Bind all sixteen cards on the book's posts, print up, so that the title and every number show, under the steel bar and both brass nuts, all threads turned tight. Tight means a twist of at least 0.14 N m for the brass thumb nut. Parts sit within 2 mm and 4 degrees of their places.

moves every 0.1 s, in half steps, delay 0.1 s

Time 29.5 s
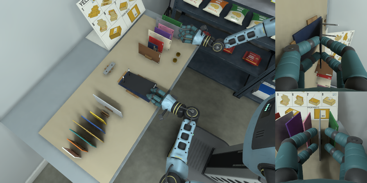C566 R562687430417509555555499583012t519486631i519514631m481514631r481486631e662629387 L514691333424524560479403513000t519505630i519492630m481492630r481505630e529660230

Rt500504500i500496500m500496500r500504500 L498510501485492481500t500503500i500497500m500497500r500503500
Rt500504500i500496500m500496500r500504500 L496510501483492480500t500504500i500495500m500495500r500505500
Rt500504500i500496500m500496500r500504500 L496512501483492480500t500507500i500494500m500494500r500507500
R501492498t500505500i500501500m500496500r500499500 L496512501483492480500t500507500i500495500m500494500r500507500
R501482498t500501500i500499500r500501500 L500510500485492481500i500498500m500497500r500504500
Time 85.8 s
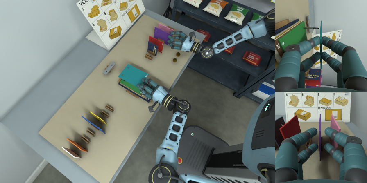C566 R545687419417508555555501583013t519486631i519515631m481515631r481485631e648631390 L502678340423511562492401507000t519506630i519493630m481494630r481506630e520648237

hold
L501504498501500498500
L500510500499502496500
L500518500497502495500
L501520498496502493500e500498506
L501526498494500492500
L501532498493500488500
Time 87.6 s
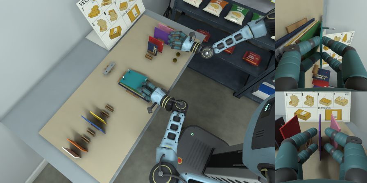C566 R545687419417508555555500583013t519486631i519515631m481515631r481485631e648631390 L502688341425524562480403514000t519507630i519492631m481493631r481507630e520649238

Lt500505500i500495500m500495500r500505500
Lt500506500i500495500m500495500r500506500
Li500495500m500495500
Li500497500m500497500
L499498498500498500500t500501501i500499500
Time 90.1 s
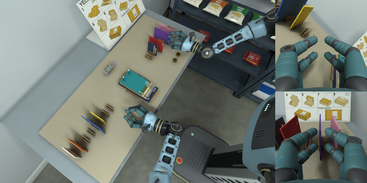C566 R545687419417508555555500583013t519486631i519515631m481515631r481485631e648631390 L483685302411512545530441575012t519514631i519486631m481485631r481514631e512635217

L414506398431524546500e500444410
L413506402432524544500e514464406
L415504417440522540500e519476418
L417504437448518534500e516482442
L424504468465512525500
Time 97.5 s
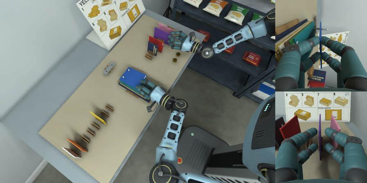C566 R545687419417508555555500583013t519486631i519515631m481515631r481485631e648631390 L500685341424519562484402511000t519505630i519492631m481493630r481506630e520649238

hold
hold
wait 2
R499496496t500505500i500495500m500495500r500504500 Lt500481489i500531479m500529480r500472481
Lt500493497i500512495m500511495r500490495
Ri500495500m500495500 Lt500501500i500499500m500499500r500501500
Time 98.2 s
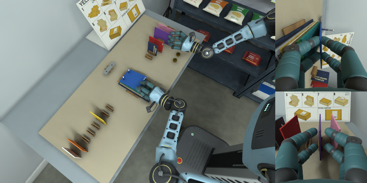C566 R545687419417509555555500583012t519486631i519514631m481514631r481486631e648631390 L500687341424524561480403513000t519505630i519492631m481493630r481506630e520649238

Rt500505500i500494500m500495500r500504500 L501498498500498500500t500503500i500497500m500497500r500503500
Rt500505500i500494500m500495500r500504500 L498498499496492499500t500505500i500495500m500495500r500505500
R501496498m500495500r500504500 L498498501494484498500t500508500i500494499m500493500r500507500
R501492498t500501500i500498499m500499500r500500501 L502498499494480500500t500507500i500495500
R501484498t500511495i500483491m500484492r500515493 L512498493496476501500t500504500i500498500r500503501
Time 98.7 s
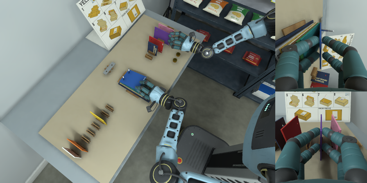C566 R545687419417508555555500583000t519492632i519509632m481508632r481491631e648631390 L500687341423525558479403514007t519510631i519487631m481488631r481511630e521649240

R501462498t500520487i500469479m500471480r500529481 L521498487498476499500
R501436498t500527481i500461469m500463470r500537471 L528498484500474500500i500501500m500501500
R501406496t500526482m500464471r500536472 L531498480500476500500
R499384496499500502500t500525484m500465472r500535473 L530496476499476502500
R491376483492500506500 L519490460488482507500
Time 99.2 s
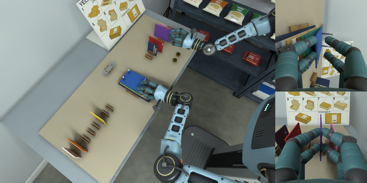C566 R545679419417509555555500583000t519494630i519507631m481506630r481493630e652627390 L503687340414526545477403512013t519515631i519485631m481485631r481514631e525652245

R480384464481500513500e522460503 L502482440476492511500
R464422434463500524500 L474478415461502519500
R449462409448502532500 L446478396450510526500
R437496391436504539500 L425488383444516533500
R431510385431504541500 L409494380443518537500e445436393
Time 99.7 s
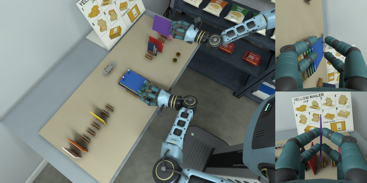C566 R541660411417509554555519581000t519494630i519507631m481506630r481493630e655621391 L503684328410525537485405527013t519515631i519485631m481485631r481514631e522651240

R431516383430504543500 L402502378442520539500
R431518383430504543500 L400504377442520539500
R434518381430504543500 L398504377442520539500
R432518381428504543500 L400504377442520539500
R434518381428504543500 L398504377444520539500
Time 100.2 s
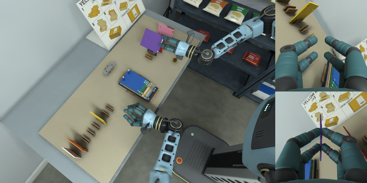C566 R527663389415511552545568559000t519494630i519507631m481506630r481493630e639631390 L484684305410517541513423562013t519515631i519485631m481485631r481514631e513638218

R433518383428504543500e410564458 L400506377444520539500
R433520383430504543500e411566450 L400506377444520539500
R435520384431504541500 L400506377443520537500
R437532391439504536500 L402504378443520537500
R445542401451502529500 L400504382443520537500
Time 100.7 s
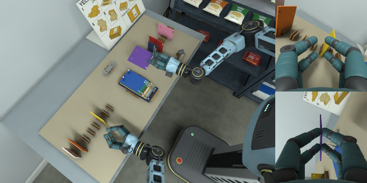C566 R514667367414510549521596517000t519494630i519507631m481506630r481493630e622644382 L464685281413510548540458581013t519515631i519485631m481485631r481514631e515628198

R455552421469502520500 L403506395448518534500
R468556440 L406506419455516530500
R481542465 L417506458471510520500
R493524483 L433502494
L457500510493502504500
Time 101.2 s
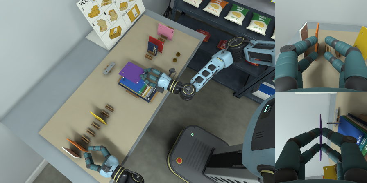C566 R505676351413510548508600495000t519494630i519507631m481506630r481493630e612654370 L445687263417509555555496583013t519515631i519485631m481485631r481514631e518624190

R502502499 L479498513498500501500
hold
hold
hold
hold
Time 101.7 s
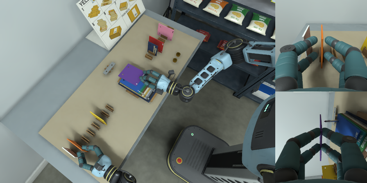C566 R504678350413510548508599495000t519494630i519507631m481506630r481493630e611654369 L439687264417509556556500583013t519515631i519485631m481485631r481514631e517625193

L502498501
hold
R503498503t500524485r500535472
R505498506
hold
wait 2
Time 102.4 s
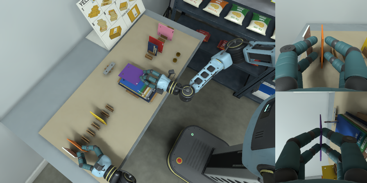C566 R504678351413510548509599495000t519494630i519507631m481506630r481493630e612654370 L439687264417509556556500583013t519515631i519485631m481485631r481514631e517625193

hold
R502506499499500498500
R503512497497500497500
R503518497495500494500
R502518499495500494500
R502522499494500492500
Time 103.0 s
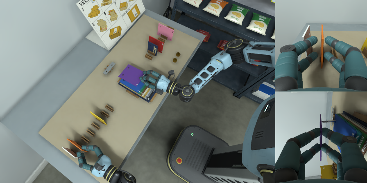C566 R504680351413512548510599493000t519494630i519507631m481506630r481493630e612654369 L439687264417509556556500583013t519515631i519485631m481485631r481514631e517625193

R502524501493500489500
R502528501490500486500
R502526501490500486500
R502520499493500489500
hold
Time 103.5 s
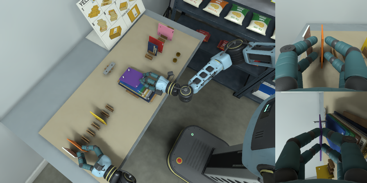C566 R504685351414522547518598488000t519494630i519507631m481506630r481493630e612655369 L439687264417509556556500583013t519515631i519485631m481485631r481514631e517625193

hold
hold
R504500501498500499500
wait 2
Rt500518490i500469479m500471480r500528481
Rt500506497i500488495m500489495r500510495
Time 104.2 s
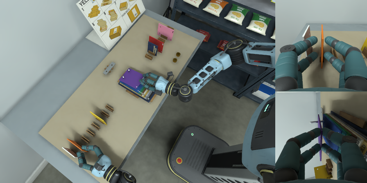C566 R504686351415524547520597486000t519494630i519507631m481506631r481493630e611655369 L439687264417509556556500583013t519515631i519485631m481485631r481514631e517625193

Rt500499500i500501500m500501500r500499500
Rt500497500i500503500m500503500r500497500
Rt500496500i500505500m500505500r500495500
Rt500494500i500507499m500507499r500494500
Rm500506500
Ri500503500m500503500r500498501
R502498501
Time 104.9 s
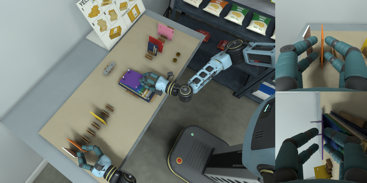C566 R504686351415524547520597486012t519486630i519515631m481514631r481486630e612655369 L439687264417509556556500583013t519515631i519485631m481485631r481514631e517625193

hold
R502496501500502500500
R499496504501508498500
R497496503501514496500
R500498500502520494500t500500501r500499500
R508498494501522496500
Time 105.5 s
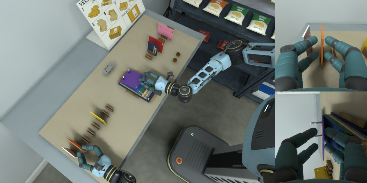C566 R504686351417525549520597486013t519486631i519515631m481515631r481486631e610655368 L439687264417509556556500583013t519515631i519485631m481485631r481514631e517625193

R517498486501524498500
R524498482501524498500
R527498479500524500500
R531498482502522499500
R538496491506518495500
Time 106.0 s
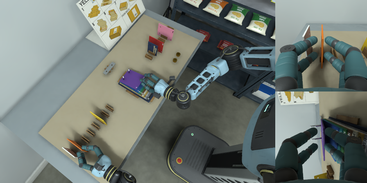C566 R506686349426526562520597483013t519486631i519515631m481515631r481485631e607658362 L439687264417509556556500583013t519515631i519485631m481485631r481514631e517625193

R546490506514512488500
R560482535525502479500e524484539
R572478564537494467500e544468568
R578484593547486462500e563454588
R578494614555482458500
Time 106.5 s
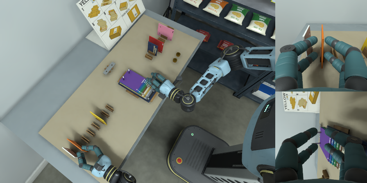C566 R516684352432525569528596493013t519486631i519515631m481515631r481485631e609657365 L439687264417509556556499583013t519515631i519485631m481485631r481514631e517625194

R576500626559480459500
R577506630561478458500
R577506630560478460500
R577508630560478460500
R577508630560480460500
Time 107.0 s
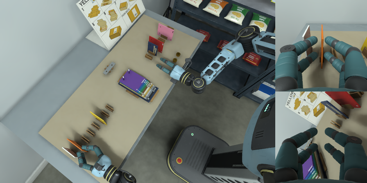C566 R530683375428518567551580533013t519486631i519515631m481514631r481485631e626646381 L439687264417509556556500583013t519515631i519485631m481485631r481514631e517625194

R577508630560480460500
R577506630560480460500
R577506632560478460500
R575506630560478460500
R573508629559478459500e565450507
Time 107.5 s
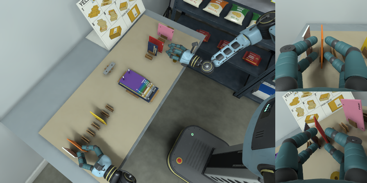C566 R544685400423510563560543567013t519486631i519515631m481514631r481485631e644634389 L439687264417509556556500583013t519515631i519485631m481485631r481514631e517625194

R557508620553482464500e542462505
R537506610545484470500
R505506585529490480500
R483504562
R477504535
